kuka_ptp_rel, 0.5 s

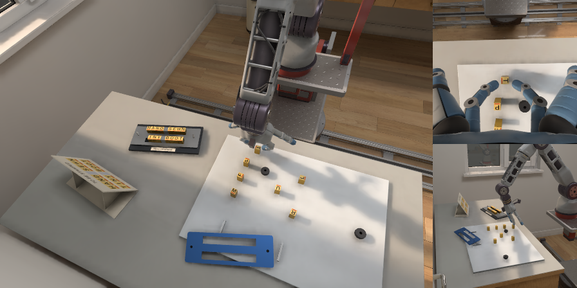R joints 1 34 115 -1 54 -91, 697 -9 67, -38 -1 -93, -1 100 0, 126, tips 18 -102 130, 18 104 128, -18 21 148, -18 -20 148. Torso joints 386. Camera 1184 109 758, -50 -29 -82, -39 92 -8

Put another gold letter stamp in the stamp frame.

PTP_REL {A1 -0.03, A2 -7.37, A3 12.91, A4 -0.20, A5 -21.74, A6 -0.28}
